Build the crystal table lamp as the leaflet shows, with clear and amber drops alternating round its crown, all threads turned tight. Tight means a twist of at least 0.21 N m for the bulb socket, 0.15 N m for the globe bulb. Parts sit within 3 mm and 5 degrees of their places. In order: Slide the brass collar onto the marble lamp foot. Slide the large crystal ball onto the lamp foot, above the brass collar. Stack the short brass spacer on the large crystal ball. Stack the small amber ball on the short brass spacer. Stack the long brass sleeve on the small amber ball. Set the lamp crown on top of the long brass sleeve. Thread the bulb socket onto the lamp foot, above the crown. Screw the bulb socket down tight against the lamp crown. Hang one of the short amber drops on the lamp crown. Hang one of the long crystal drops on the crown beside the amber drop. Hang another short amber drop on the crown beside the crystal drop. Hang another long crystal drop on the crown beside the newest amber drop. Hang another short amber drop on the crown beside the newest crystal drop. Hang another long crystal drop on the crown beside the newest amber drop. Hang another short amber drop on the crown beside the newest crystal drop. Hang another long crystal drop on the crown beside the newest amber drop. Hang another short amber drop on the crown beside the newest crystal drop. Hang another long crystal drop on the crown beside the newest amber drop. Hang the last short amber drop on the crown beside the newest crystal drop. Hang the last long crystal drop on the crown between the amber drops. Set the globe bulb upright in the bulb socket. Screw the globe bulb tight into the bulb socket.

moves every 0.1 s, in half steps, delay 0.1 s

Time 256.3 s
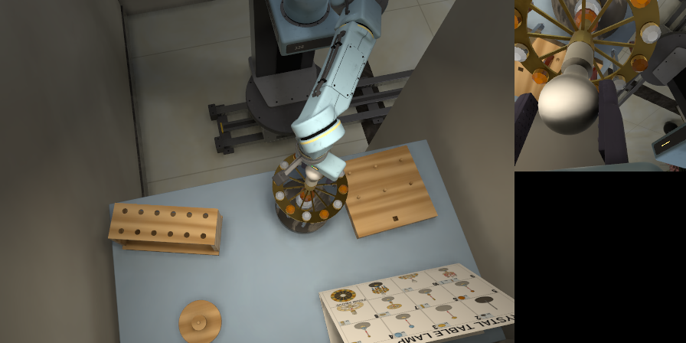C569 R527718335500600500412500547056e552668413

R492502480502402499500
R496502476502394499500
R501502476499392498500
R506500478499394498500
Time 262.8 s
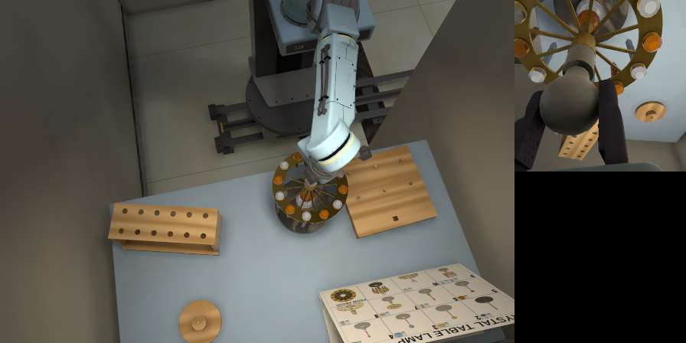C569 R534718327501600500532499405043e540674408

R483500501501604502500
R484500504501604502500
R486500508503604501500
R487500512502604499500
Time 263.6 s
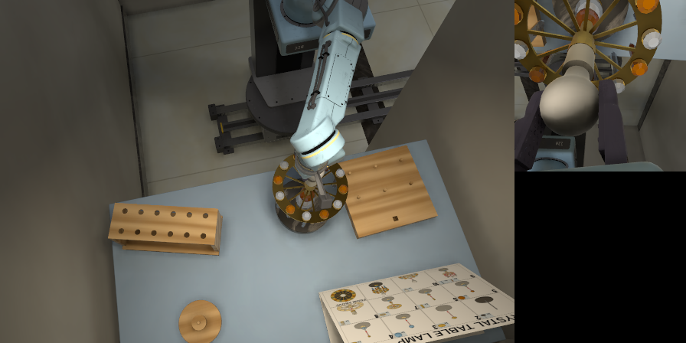C569 R527719331500600500405500470043e546670410

R503498518500604500500
R507498517501596502500
R508498514501580502500
R506498510500562500500
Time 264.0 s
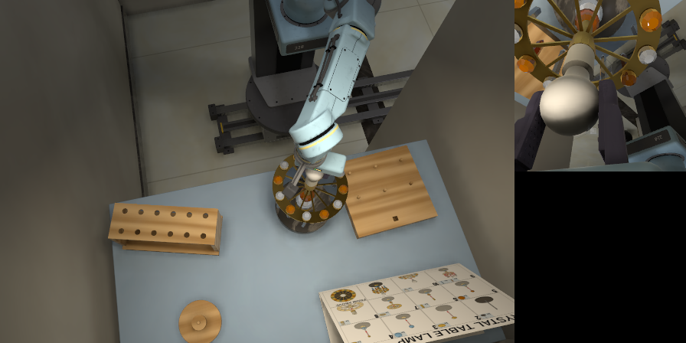C569 R527719335501600500410500544043e553669412

R505498507501536502500
hold
R503498501501502502500
R502498499501500502513
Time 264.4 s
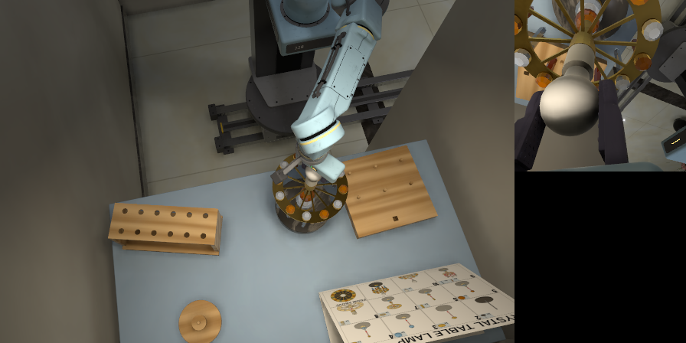C569 R528719336501600500422501563043e555669413

hold
hold
R502498499500498500500
hold
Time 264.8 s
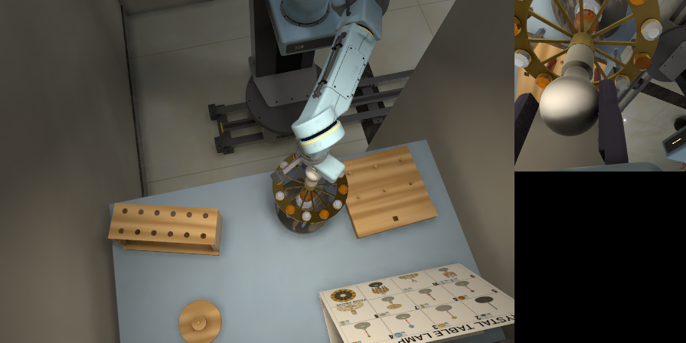C569 R528719336500600500423500563056e555669413

hold
R495498498500472500500
R489498494500444500500
R488500486500420500500
R492502480502404499500
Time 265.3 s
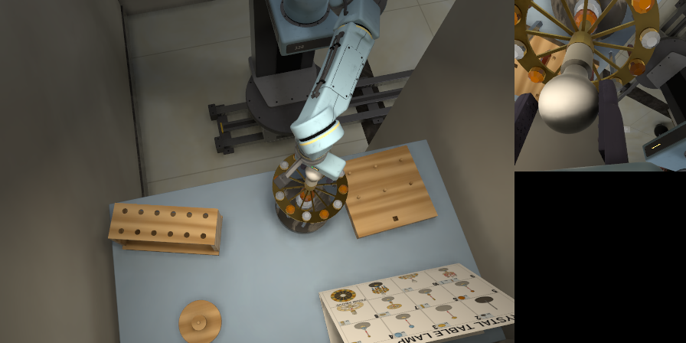C569 R527718335500600500408500539056e550668412

R497502477502396499500
R501502476499392498500
R506500478501394497500
R511500480502396499500
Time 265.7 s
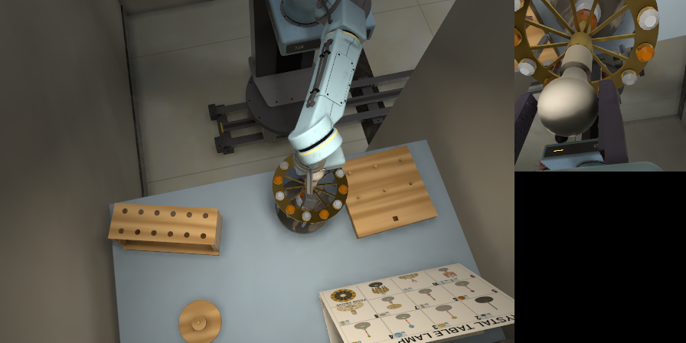C569 R527719330500600500408500461056e543673409

R515502483500396500500
R518500486499398498500
R521500489501398497500
R523502493502396499500
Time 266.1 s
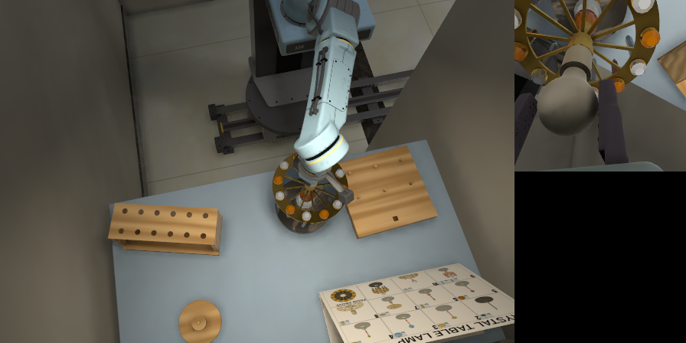C569 R530718326500600500463500407056e539678406

R523500499500396500500
R524500505499396498500
R523500508499392498500
R521500513500388500500
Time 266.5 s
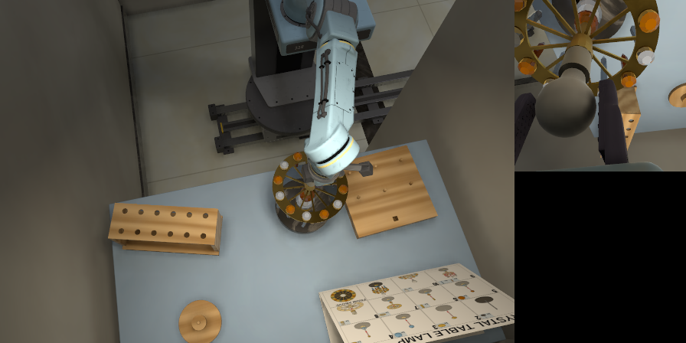C569 R535719326501600500541500409056e540675408

R518500518500388500500
R514498523500388500500
R508498525500386500500
R504500524500388500500
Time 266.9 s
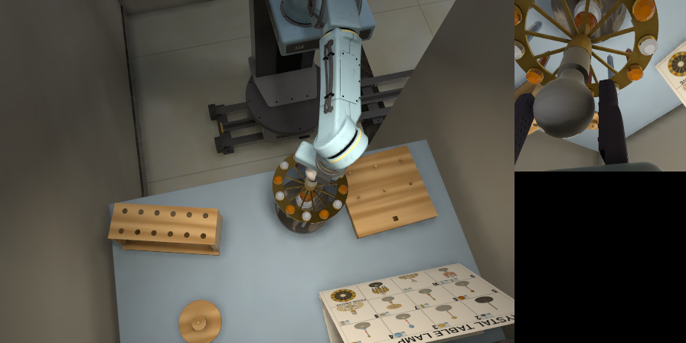C569 R539719331500600500596500472056e540666413

R499500524502388499500
R493498525502388499500
R488498522499392498500
R484500519499394498500
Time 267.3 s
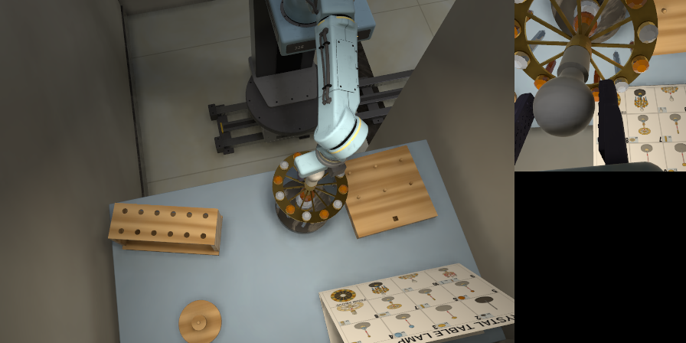C569 R538719336500600500584500554056e535660417

R480500515499396498500
R480500508499400498500
R477500507500400500500
R479500502500402500500
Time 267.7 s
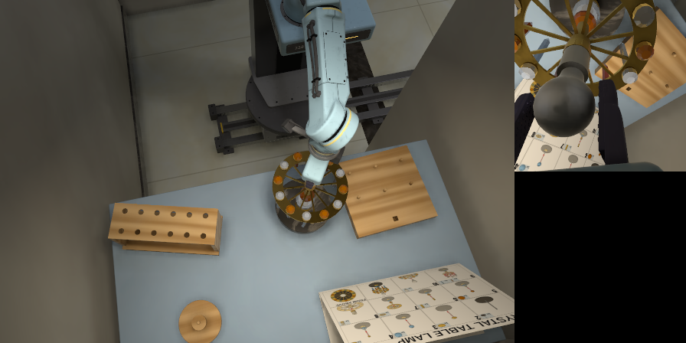C569 R534719339500600500521500598056e529657419

R480500498500404500500
R478502494501406497500
R481500491501404497500
R482500488499410498500
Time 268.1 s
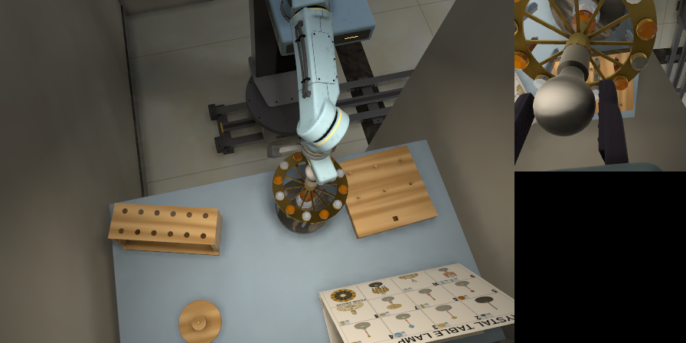C569 R529719338500600500450500587056e523660418

R488500487500426500500
R492500490500446500500
R498500494500474500500
R499500498500492500500
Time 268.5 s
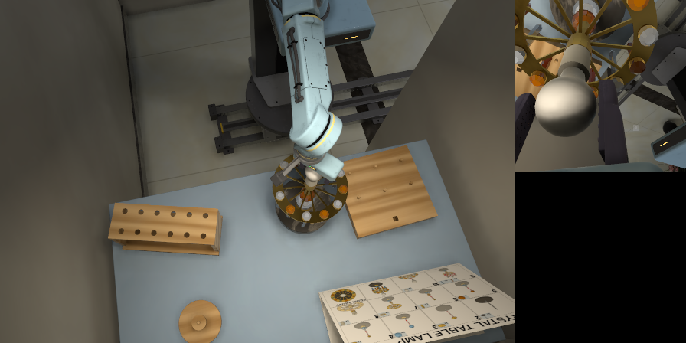C569 R527719336500600500415500552056e521662417

R506502498
R507500497500500500484
hold
hold
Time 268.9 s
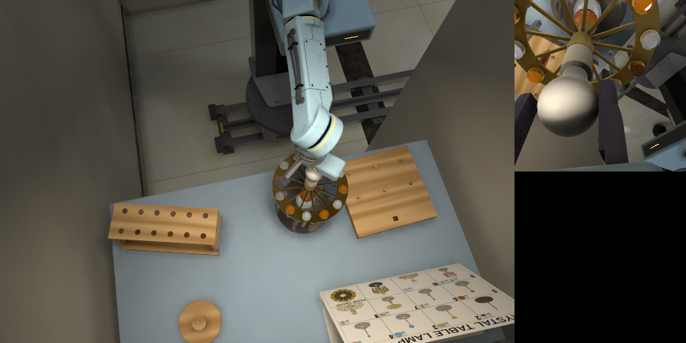C569 R528719335500600500414500551050e522663416

hold
hold
R500500500500500500495
hold
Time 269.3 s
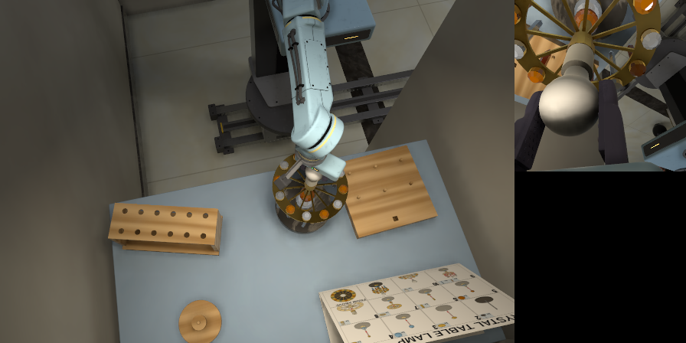C569 R528719335500600500414500551043e522663416

hold
R503500503500526500500
R507500508500554500500
R510500509500574500500
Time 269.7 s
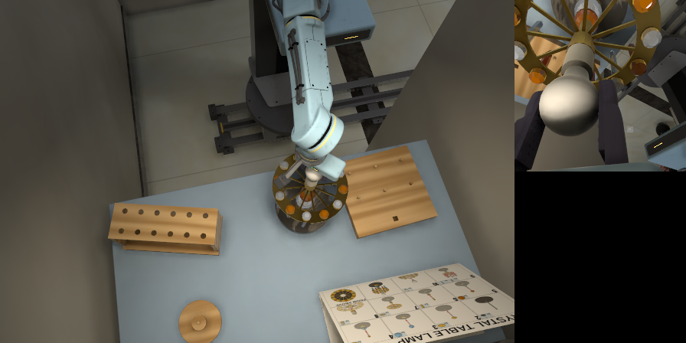C569 R528719336500600500422500562043e523662417

R513500510500588500500
R516500508501596502500
R518500506501598502500
R518500501501598502500e520496501
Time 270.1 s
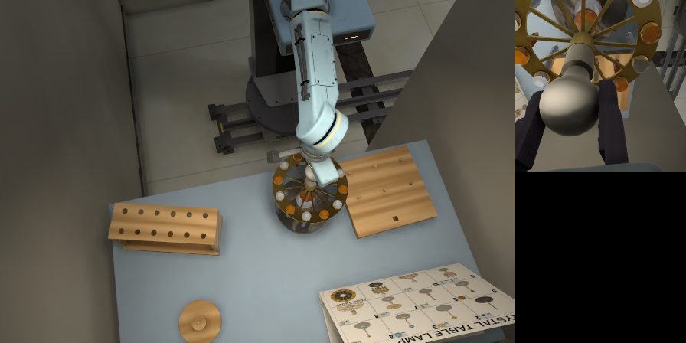C569 R531719338501600500478500598043e527659418

R519500499501598502500
R517500495501600502500
R519500492501602502500
R515500489501602502500
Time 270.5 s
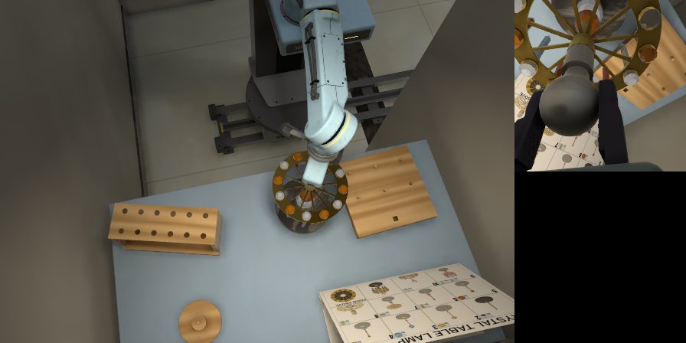C569 R535719337500600500551500586043e532659417

R514500486500606500500
R510500483500608500500
R508500482501608502500
R502500480501610502500
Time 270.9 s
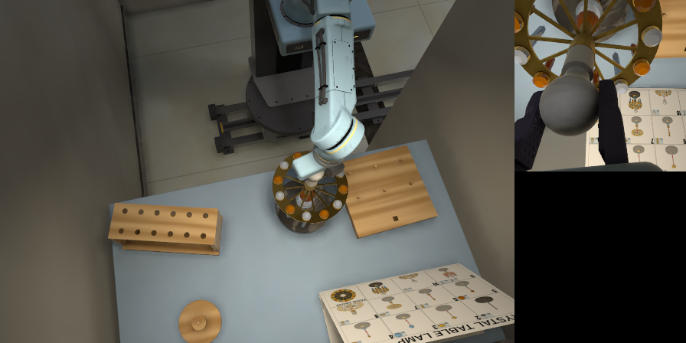C569 R538719333500600500597499522043e538664414

R499500481499610503500
R494500481499612503500
R491500482499612503500
R488500486501612502500
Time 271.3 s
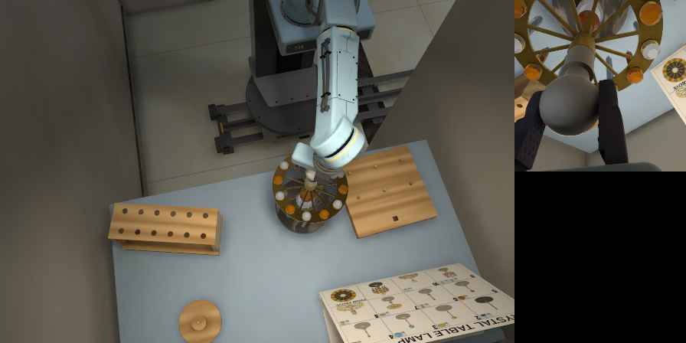C569 R537719329501600500581499442043e540671410

R485500489501612502500
R484498493501610502500
R483498496501610502500
R483500501503608501500
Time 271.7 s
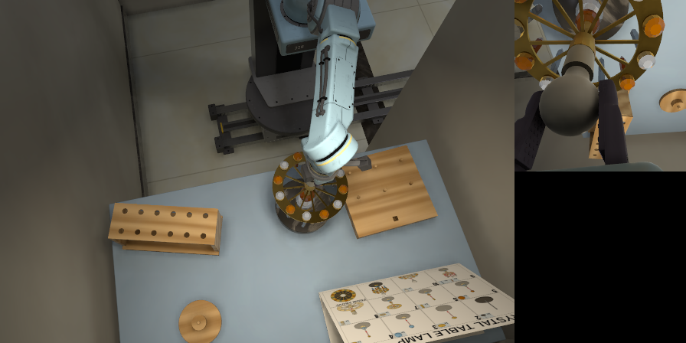C569 R533719327500600499510499401043e541675408

R483500505502608499500
R485498511500604500500
R487498512501606502500
R491498515502608499500
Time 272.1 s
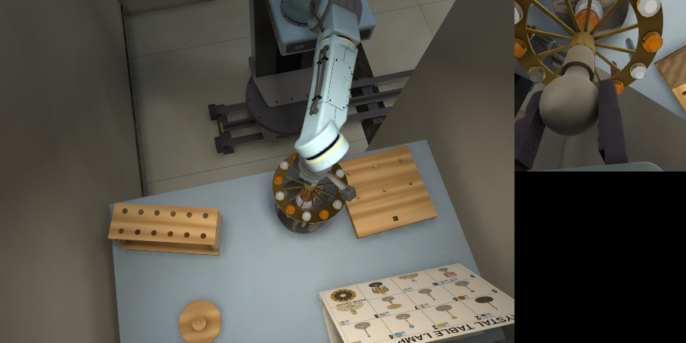C569 R529719328500600500435500424043e543673408

R493498516500600500500
R497498514500580500500
R500498511500564500500
R500498511500558500500
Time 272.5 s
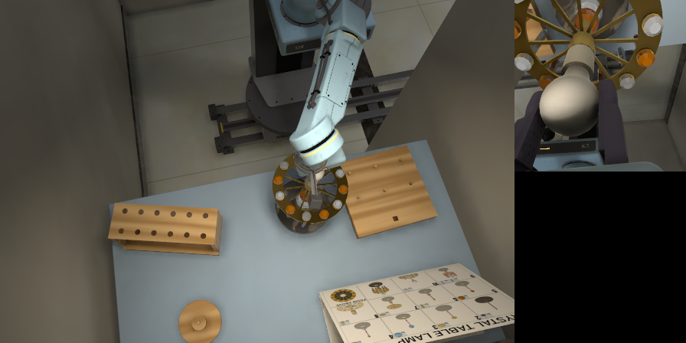C569 R527720332500600500402500482043e547670410

R502498510500558500500
R502498510500558500500
R504498509500558500500
R506498508498558501500
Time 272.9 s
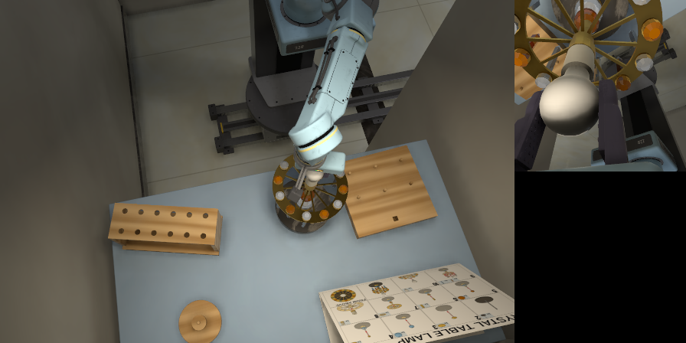C569 R527720334500600500403500526043e551669412

R506498508500556500500
R508498510500548500500
R507498508500536500500
R506498504500520500500
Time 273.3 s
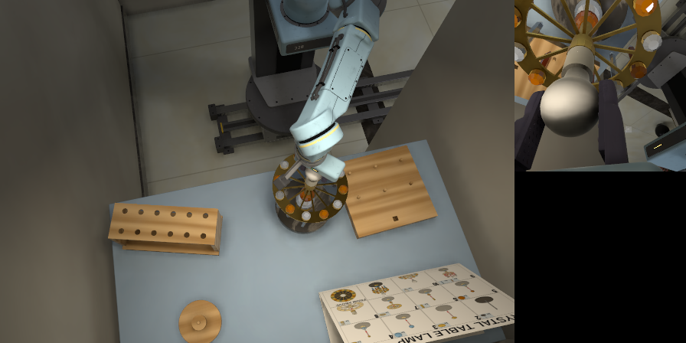C569 R528720335500600500419500558044e554669412

hold
hold
R503498501500502500513
hold
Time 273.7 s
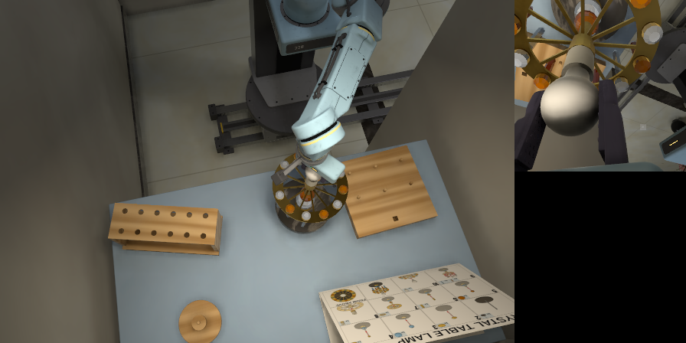C569 R528720336500600500421500562043e555669412

hold
hold
hold
R503500501499500498500
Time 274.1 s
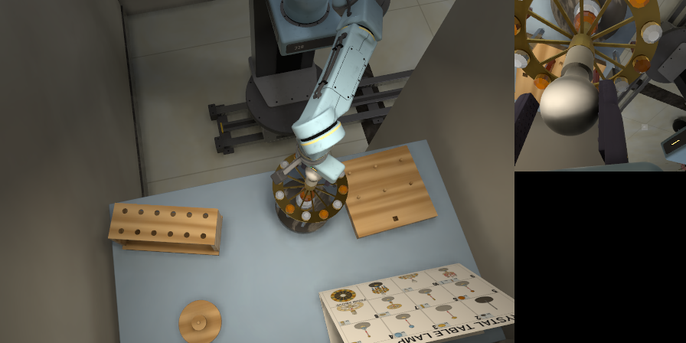C569 R528719336500600500422500563056e555669413

hold
hold
R501486502
R497468503
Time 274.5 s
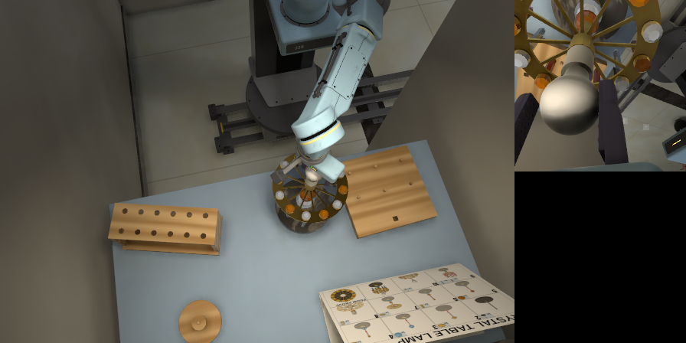C569 R528719336500600500423500563056e555668413

R495446504
R497434508
R501430528
R503432555
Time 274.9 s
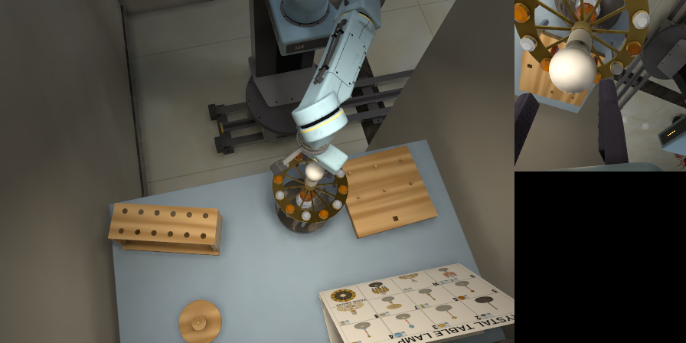C569 R528705339500600500422501563056e553663416

R505446580
R504468594
R507484601
R508494605e544440586
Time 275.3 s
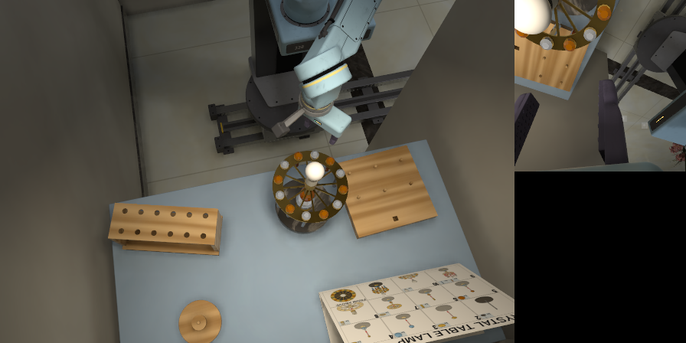C569 R529697358501600499422501563056e561646433

R507500601e550460575
R507504592e551472566
R504504574e540482551
R504502552e524486538
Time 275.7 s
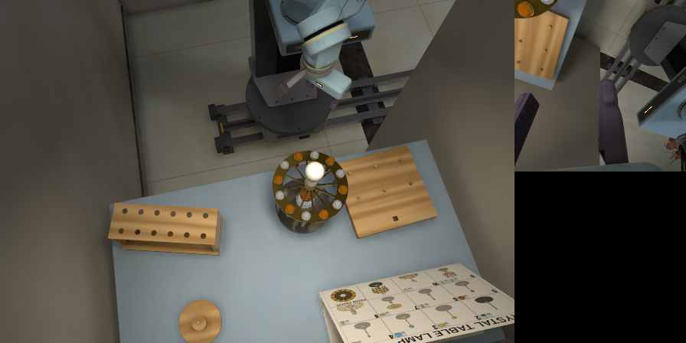C569 R530697378501600499422501563056e571639448

R502502527
hold
hold
hold
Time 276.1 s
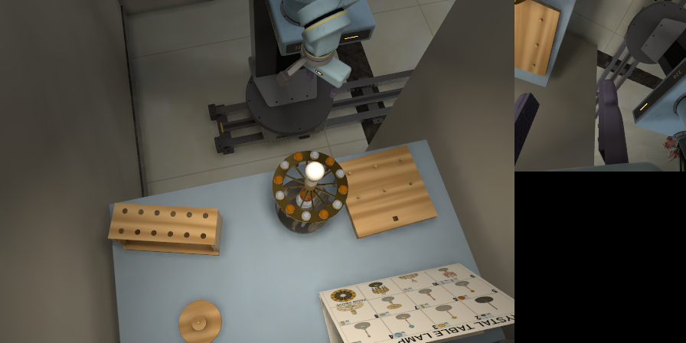C569 R530698381500600500422500563056e572638451

hold
hold
hold
hold
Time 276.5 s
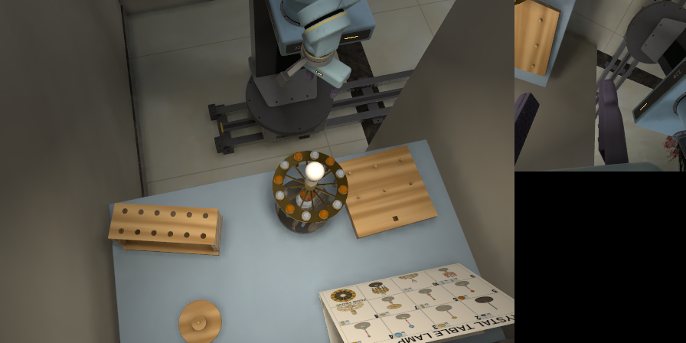C569 R530698381500600500422500563056e572638451

hold
hold
hold
hold
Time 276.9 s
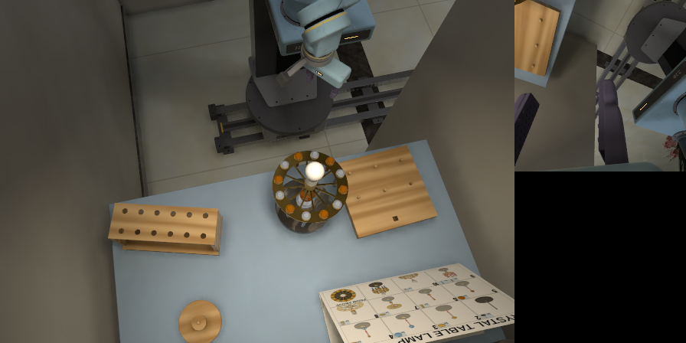C569 R530698381500600500422500563056e572638451

done
